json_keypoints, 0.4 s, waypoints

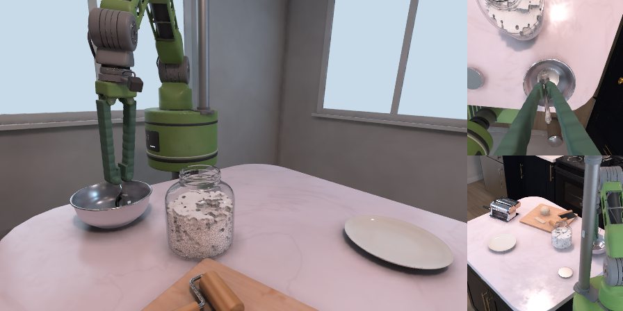R 475 465 117, 3 -9 -100, 97 26 1, 6. Camera 643 1084 324, -63 -73 -26, -76 65 2
{"arm": {"points": [470.9, 476.4, 236.7, 462.2, 461.8, 117.2, 487.0, 468.4, 117.3]}}

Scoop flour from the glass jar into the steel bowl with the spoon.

{"arm": {"points": [471.8, 471.3, 239.4, 465.9, 457.3, 119.9, 485.4, 462.4, 120.0]}}
